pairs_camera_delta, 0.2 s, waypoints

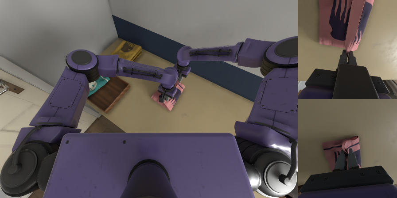R 212 -135 702, 10 47 88, 81 47 -35, 11. L 113 -5 642, 10 47 88, 82 46 -34, 9. Base. Head 0 66. Camera 1486, 0 -41 -91

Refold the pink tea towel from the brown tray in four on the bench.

R: position x=-25 y=-7 z=+26 rotation rx=-2.0 ry=+3.0 rz=-1.4 grip=-5 | L: position x=-26 y=-9 z=+25 rotation rx=-2.2 ry=+2.7 rz=-1.2 grip=-4 | base forward=+0 left=+0 turn_left=+0.0
